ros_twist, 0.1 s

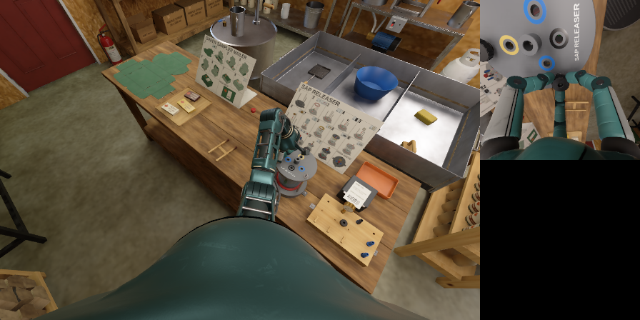R 573 -157 202, 0 1 -100, -23 97 1, 22, tips 0 -19 151, 17 10 151, -17 10 152. Base. Head 1 57. Camera 100 2 900, 54 1 -84, 3 -100 0

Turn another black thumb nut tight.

twist: {linear: {x: 0.000, y: 0.000, z: 0.000}, angular: {x: -0.03, y: 0.03, z: -2.04}}
gripper: {position: 0.007}
thumb: {thumb_x: 0.000, thumb_y: -0.048, thumb_z: 0.024}
index: {index_x: 0.065, index_y: 0.035, index_z: 0.040}
middle: {middle_x: -0.068, middle_y: 0.039, middle_z: 0.044}
cmd_vel: {linear: {x: 0.000, y: 0.000}, angular: {z: 0.00}}
head: {pan: 0.00, tilt: 0.00}
